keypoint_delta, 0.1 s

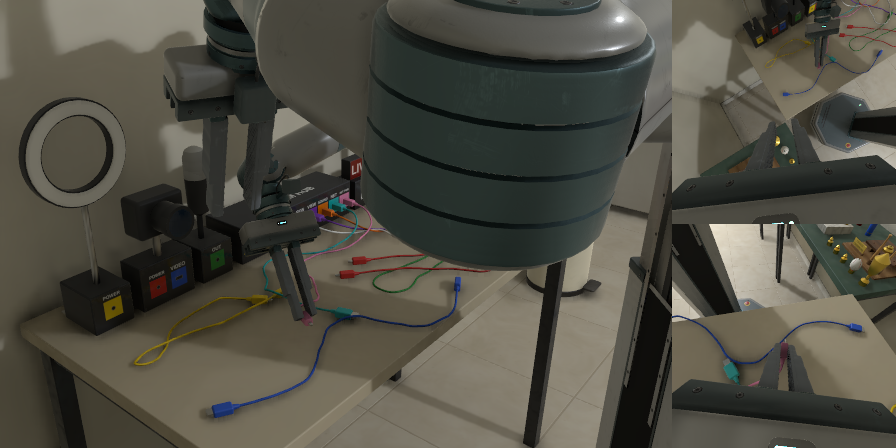R -56 606 991, 30 76 -58, -88 0 -47, 13. L -106 264 655, -15 94 31, 89 0 45, 28. Base. Camera 1425, 0 41 91, 100 0 0

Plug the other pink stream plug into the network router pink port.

R525461558471500482492500498 L500500500 B500500500
